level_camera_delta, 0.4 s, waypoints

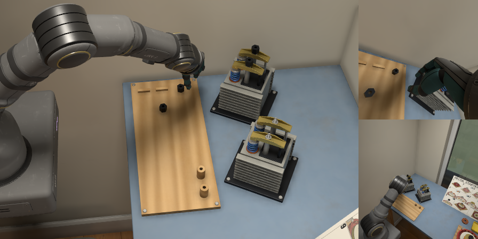R 34 984 950, 0 100 0, 45 0 89, 16, tips 13 19 105, 13 59 105, 5 36 62. Base. Camera 1071, 0 77 64, 100 0 0

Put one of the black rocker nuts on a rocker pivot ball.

R471547542500488500499t500500500i500500500m500500501 B500500500
